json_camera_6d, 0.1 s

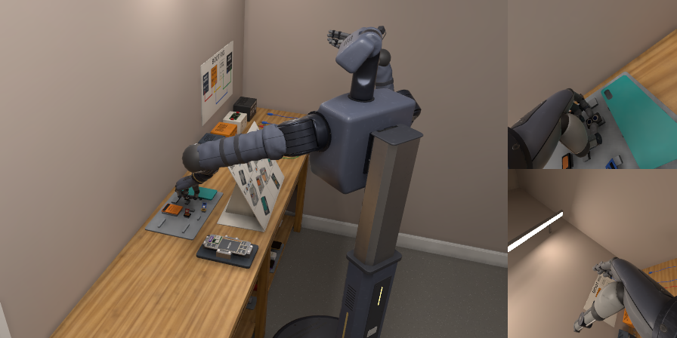R 312 -529 1950, -98 -18 1, 11 -54 84, 96, tips 15 -12 123, 21 106 124, 4 106 125, -13 107 122, -28 104 102. L -273 124 1989, -5 84 53, 96 20 -22, 6, tips 18 -31 107, 18 -60 108, 7 -44 65, -10 -40 58, -22 -41 52. Base. Camera 1135, 4 -87 -50
{"right": {"position": [0.312, -0.529, 1.950], "rotation": [0.140, -0.826, -0.546, 0.109, -0.536, 0.837], "gripper": 0.096, "thumb": [0.015, -0.012, 0.123], "index": [0.021, 0.106, 0.124], "middle": [0.004, 0.106, 0.125], "ring": [-0.013, 0.107, 0.122], "little": [-0.028, 0.104, 0.102]}, "left": {"position": [-0.273, 0.124, 1.989], "rotation": [0.286, -0.501, 0.817, 0.957, 0.195, -0.215], "gripper": 0.006, "thumb": [0.018, -0.031, 0.107], "index": [0.018, -0.060, 0.108], "middle": [0.007, -0.044, 0.065], "ring": [-0.010, -0.040, 0.058], "little": [-0.022, -0.041, 0.052]}, "base": [0.000, 0.000, 0.000]}

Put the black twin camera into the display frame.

{"right": {"position": [0.312, -0.529, 1.950], "rotation": [0.141, -0.824, -0.548, 0.109, -0.537, 0.836], "gripper": 0.096, "thumb": [0.015, -0.012, 0.123], "index": [0.021, 0.106, 0.124], "middle": [0.004, 0.106, 0.125], "ring": [-0.013, 0.107, 0.122], "little": [-0.028, 0.104, 0.102]}, "left": {"position": [-0.272, 0.105, 1.978], "rotation": [0.286, -0.500, 0.818, 0.957, 0.195, -0.215], "gripper": 0.000, "thumb": [0.018, -0.033, 0.105], "index": [0.018, -0.055, 0.106], "middle": [0.007, -0.044, 0.065], "ring": [-0.010, -0.042, 0.057], "little": [-0.021, -0.041, 0.052]}, "base": [0.000, 0.000, 0.000]}
